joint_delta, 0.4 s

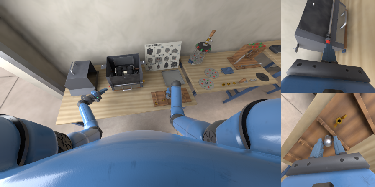R joints 14 14 73 0 -87 15, 507 -321 41, 0 0 -100, 48 88 0, 36. L joints 35 9 68 79 -74 5, 568 296 151, 72 -65 -24, -34 -3 -94, 0. Torso joints 718. Base. Camera 95 -4 905, 48 -3 -88, -6 -100 0

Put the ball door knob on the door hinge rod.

R500499500500501500464 B500500500
